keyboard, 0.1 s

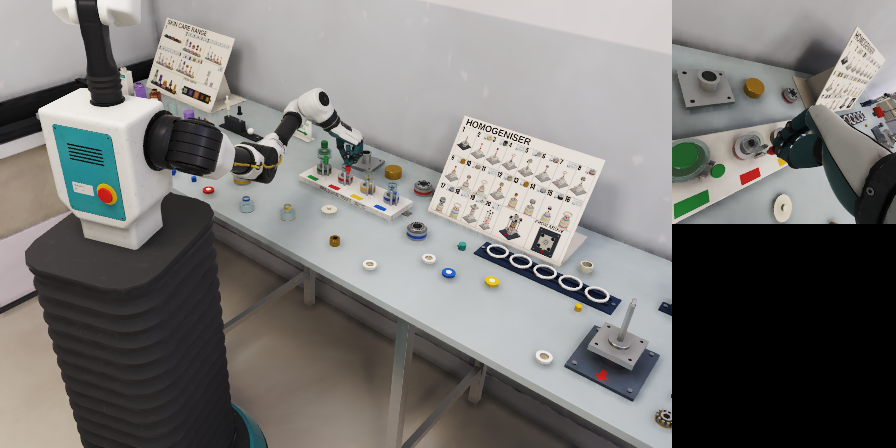R 57 902 1731, 0 100 0, 100 0 10, 0, tips 15 42 124, 24 51 125, 6 50 125, -10 42 60, -22 40 55. Base. Camera 1017, 1 55 84, 100 -2 0

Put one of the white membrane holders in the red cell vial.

> d1 r10 s8 z16 thumb 0 -12 1 index 1 10 1 middle 0 10 1 ring 0 1 0 little -1 0 2
